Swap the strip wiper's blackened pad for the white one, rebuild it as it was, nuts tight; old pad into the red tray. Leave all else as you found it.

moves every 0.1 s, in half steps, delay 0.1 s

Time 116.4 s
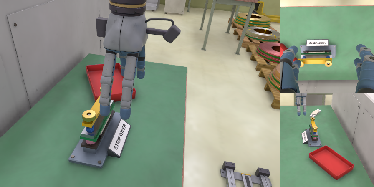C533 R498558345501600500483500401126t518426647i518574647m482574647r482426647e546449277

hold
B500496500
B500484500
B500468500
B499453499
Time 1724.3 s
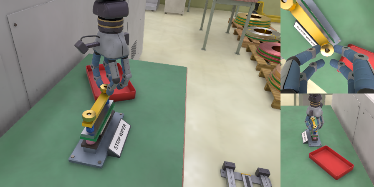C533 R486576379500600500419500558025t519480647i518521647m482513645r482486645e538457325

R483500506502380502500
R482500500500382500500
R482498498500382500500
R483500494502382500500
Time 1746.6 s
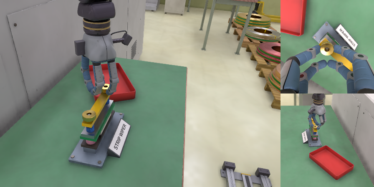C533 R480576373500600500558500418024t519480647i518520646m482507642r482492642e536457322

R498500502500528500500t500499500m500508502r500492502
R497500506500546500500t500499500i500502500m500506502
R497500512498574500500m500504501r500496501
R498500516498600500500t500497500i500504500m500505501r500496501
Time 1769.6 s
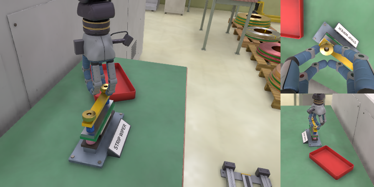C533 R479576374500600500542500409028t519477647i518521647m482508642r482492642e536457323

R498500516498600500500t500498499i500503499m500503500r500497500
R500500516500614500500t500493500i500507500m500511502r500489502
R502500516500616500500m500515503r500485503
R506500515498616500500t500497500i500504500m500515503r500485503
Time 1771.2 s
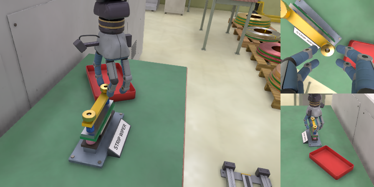C533 R487576377500600500462500592040t519472646i518528646m482528646r482472646e540456324

R502500496500530500500
hold
R500500500
Rt500501500i500499500m500499500r500501500
Rt500505500i500496500m500495500r500505500
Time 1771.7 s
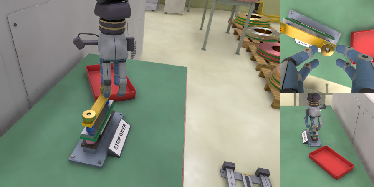C533 R488576377500600500474500597040t519472646i518528646m482528646r482472646e540455323

Rt500508500i500492500m500492500r500508500
Rt500505500i500496500m500495500r500504500
Rt500505500i500496500m500495500r500504500
Rt500501500i500499500m500499500r500501500
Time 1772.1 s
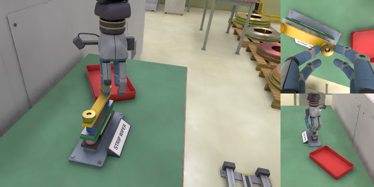C533 R488576377500600500474500597028t519479647i518523646m482521646r482479646e540455323

Rt500505498i500493498m500493498r500507498
Rt500508497i500487496m500488496r500512496
R500500500500498500500t500511496i500483494m500485494r500515494
R500500502500490500500m500489496r500511496
R498500502500478500500t500512497i500483495m500493498r500507498
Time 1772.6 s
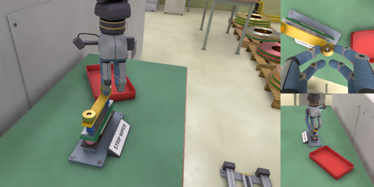C533 R488576377500600500472500596025t519481646i518521646m482508641r482492641e540456323

R497498506500460500500
R495498509500440500500
R493500511502418500500t499511496m500498500r500502500
R491500511502402500500t499509497i500488496m500501501r500499501
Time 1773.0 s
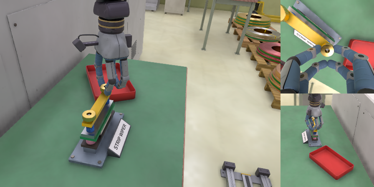C533 R487576378500600500437500578024t519481647i518520646m482507642r482493642e539456324

R487500510500396500500t499507497i500491497m500504501r500496501
R487500508500394500500t499505498i500493498m500506502r500494502
R487500508502394502500t499504498i500495498m500507502r500493502
R484500504502394502500t499506498i500494498m500504501r500496501
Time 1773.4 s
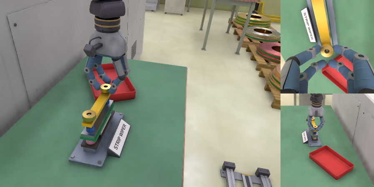C533 R484576380500600500401500516025t519480647i518521646m482512644r482488644e538457325

R484500500502394500500t499508497i501490497m500498499r500502499
R484500498502394500500t499512496i501485495m500492497r500509497
R485500494500394500500t499513496i501484495m500491497r500509497
R485498492500394500500i501484495
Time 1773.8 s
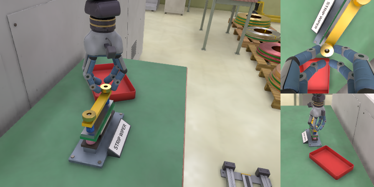C533 R481576379500600500416500445024t519480646i518520646m482507642r482493642e536458325

R485498492502394502500t499512496i501486495m500497499
R490500485502394502500t499510496i501487496m500501500r500500501
R490500487500394502500t499509497i501490497m500502501r500498501
R494500485500394500500t499508497i501492497m500504501r500496501
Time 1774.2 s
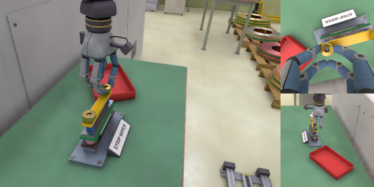C533 R479576377499600500466500406024t519480647i518520646m482507642r482493643e536458325

R500500482502394500500t499508498i501493498r500496501
R502500482502396500500t499507498i501492498m500503501
R504500485500412500500t500509497i501490497m500500501r500501500
R503500490500432500500t500511496i501488496m500497499r500503499
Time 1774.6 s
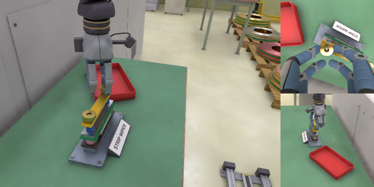C533 R479576374500600500537500407025t519479647i518520646m482511643r482489644e536457323

R501500494500460500500i501488496
Rt500510497m500498499
Rt499509497i501490497m500501500r500499500
Ri501490497
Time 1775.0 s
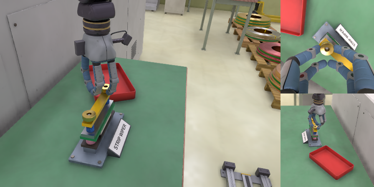C533 R479576373500600500558500418024t519480647i518520646m482509643r482491643e536457322

Rt499506498i501493498
R500500500500506500500t500502499i500498499m500499500r500501500
R500500500500514500500t501500500i500501500m500499500r500501500
R498500504500528500500t500499500m500500499r500500499
R497500506500544500500i500501500m500501500r500499500
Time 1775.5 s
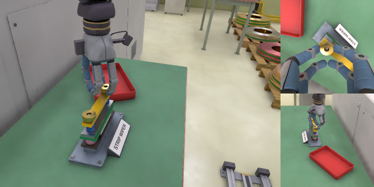C533 R479576373500600500552500415027t519478647i518521646m482508643r482491643e536457322

R497500510500572500500t500499500i500501500m500502500r500498500
R498500514498596500500t500497500i500503500m500504501r500496501
R500500516498610500500t500494499i500507500m500511502r500489502
R502500518498612500500t500493499m500515503r500485503
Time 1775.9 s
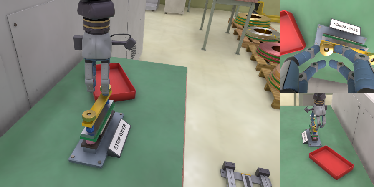C533 R479576376500600500491500400033t519475647i518524646m482512643r482487643e535458324

R506500515500612500500t500497500i500504500m500514503r500486503
R510502515500612498500m500510502
R512500513500614498500r500495501
R513500511498614500500
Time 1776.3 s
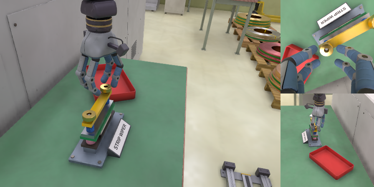C533 R481576379500600500423501436041t519472647i518528647m482526646r482474646e536458325

R515500506498612500500
R517500504500612500500r500499500
R518500502500612500500
R518500498500614500500
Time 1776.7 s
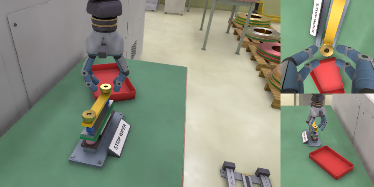C533 R484576380500600500400500510040t519472647i518528647m482527646r482473646e538458325

R515502494498614500500
R513500490498612500500
R513498488500612500500
R511500487500612500500
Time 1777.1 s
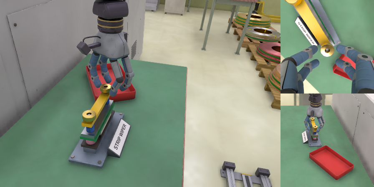C533 R486576379500600500430500571040t519472647i518528647m482527646r482472646e539457325

R506502483498612500500
R504500483498612500500
R500500484498612498500
R498500484498614498500
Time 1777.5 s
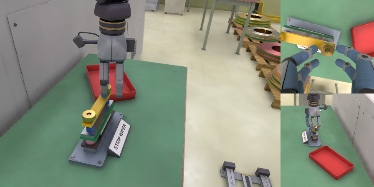C533 R488576375500600500511500599040t519472647i518528647m482527646r482472646e540455322

R494502485500614500500
R490498485500612500500
R486500487500612500500
R485500490498612500500
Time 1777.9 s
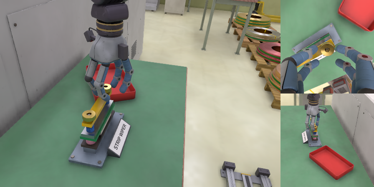C533 R486576372500600500578500562040t519472647i518528647m482527646r482472646e540455321

R485500494498614500500
R483500496498614500500
R484500500500612500500
R484500502500604498500
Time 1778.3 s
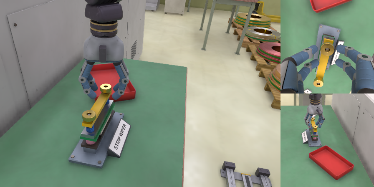C533 R483576371500600500599500488040t519472647i518528647m482527646r482472646e538455321

R490500501500568500500
R496502500500530500500
R500500500
hold
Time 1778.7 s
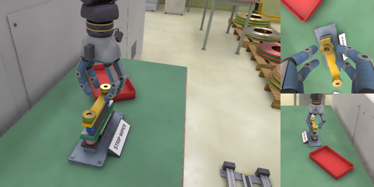C533 R481576372500600500591500458040t519472647i518528647m482527646r482472646e537456321

Rt499502500i500498500m500499500r500501500
Rt499506500i500495500m500496500r500505500
Ri500492500r500508500
Rt500506500i500495500m500496500r500504500
Rt500506500i500495500m500496500r500504500
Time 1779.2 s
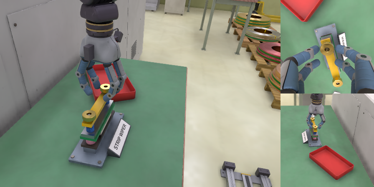C533 R481576372500600500591500458030t518477647i518523647m482524646r482477646e537456321

Ri500496500m500496500r500504500
Rt500500499i500499500m500496500
Rt500503499i500497499m500499500r500501500
Rt500508497i500490497m500494498r500506498
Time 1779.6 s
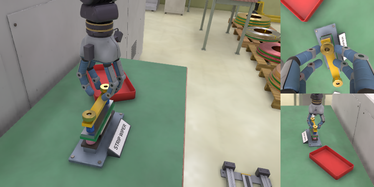C533 R481576372500600500591500458027t518479647i518522647m482520646r482481646e537456321

Rt500513496i500484495m500488496r500512496
R500500500500498500500t500514496i500482494m500486495r500514495
R502500500500490500500t500514495
R504500500500478500500m500496499r500505498
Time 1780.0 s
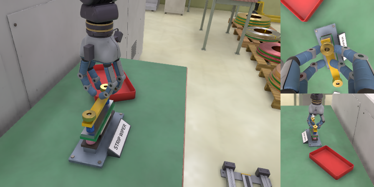C533 R481576372500600500591500459024t518480647i518520647m482510643r482491643e537456321

R508500497500458500500t500510497i500486496m500502501r500498501
R510500497500438500500t500508498i500489497m500505502r500495502
R514500500500416500500t500507498i500492497m500507502r500493502
R516500502500398500500t499506498i500493498m500507502r500493502
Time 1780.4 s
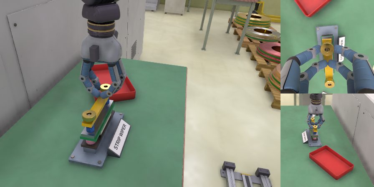C533 R483576371500600500600500492025t519480647i518521647m482510643r482491643e538455321

R517500506500388500500t500505498i500494498m500506502r500494502
R515500506502384500500t499506498i500493498m500503501r500497501
R513500511502384500500t499509497i500489496m500497499r500503499
R512498513500384500500t500511496i500484495m500492497r500508497
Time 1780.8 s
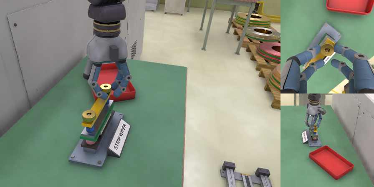C533 R486576372500600500583500556025t519480647i518521647m482516645r482485645e539455321

R508498515500386500500t500512496i501483494m500491497r500509497
R508500515500384502500m500494498r500506498
R502500518502384502500t499510497i501486496m500499500r500501500
R500500518502384500500t499508497i501488496m500503501r500497501
